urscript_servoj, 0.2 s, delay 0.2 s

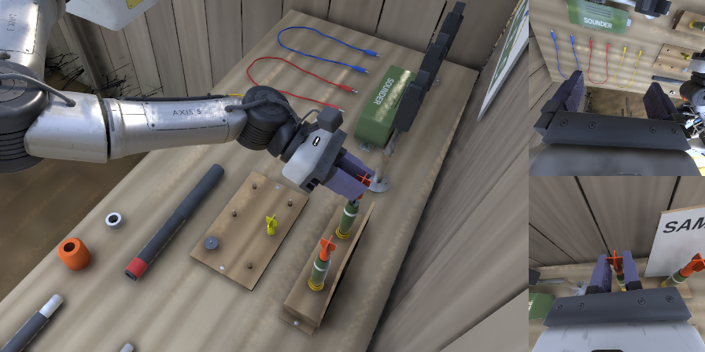R joints 96 52 -111 106 11 -48 -85, 668 -269 183, 94 5 -33, 5 -100 0, 21. L joints 114 9 -93 64 111 -101 57, 583 14 368, 0 0 -100, 0 -100 0, 94. Torso joints 311. Base. Camera 718 -657 676, -28 53 -80, 87 50 2
servoj([1.6715, 0.9024, -1.9318, 1.8459, 0.1880, -0.8360, -1.4854]) # right
rq_move(199) # right
servoj([1.9812, 0.1601, -1.6150, 1.1229, 1.9303, -1.7632, 0.9887]) # left
rq_move(0) # left
set_torso([0.311])
set_base([0.000, 0.000, 0.0000])

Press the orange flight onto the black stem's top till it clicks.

servoj([1.6632, 0.9146, -1.9328, 1.8507, 0.1707, -0.8070, -1.4866]) # right
rq_move(225) # right
